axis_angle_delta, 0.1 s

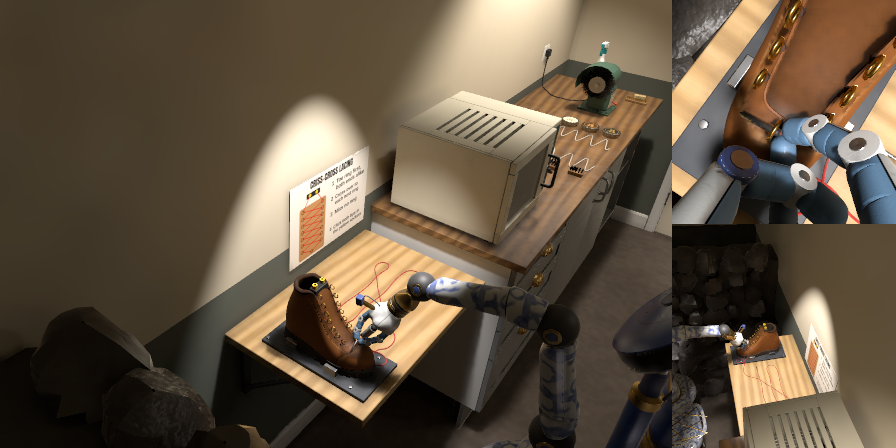R 588 40 907, 54 20 -82, 1 -97 -23, 12, tips 0 27 99, 7 3 146, -7 4 146. Base. Camera 121 1125 2038, 38 -75 -54, -87 -48 5

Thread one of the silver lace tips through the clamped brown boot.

position: 0.0 0.1 0.0; gripper: 1.1; thumb: 0.0 0.1 0.0; index: -0.1 -0.1 -0.1; middle: 0.2 0.0 -0.1
base: 0.0 0.0 0.0
